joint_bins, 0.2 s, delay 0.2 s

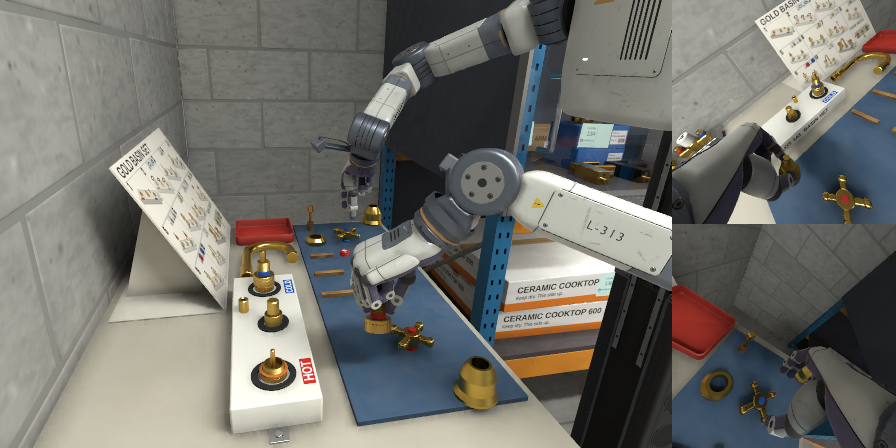R joints 58 56 -92 106 46 -101 152, 435 -373 90, 1 0 -100, -9 -100 0, 64, tips 15 7 124, 24 86 126, 6 86 125, -10 40 66, -21 39 59. L joints 19 30 -37 109 27 -67 32, 511 104 112, -5 -17 -98, -97 26 0, 6, tips 15 -33 124, 15 -63 125, 7 -45 63, -10 -43 56, -22 -42 51. Torso joints 899. Base. Camera 680 586 416, -20 -92 -35, -98 21 2

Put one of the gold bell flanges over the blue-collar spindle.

124 150 123 133 127 141 130 170 128 128 128 128 128 128 128 128 128 128 128 128 128 128 128 136 125 137 99 170 142 105 0 128 128 128 128 128 128 128 128 128 128 128 128 128 128 128 128 128 128 128
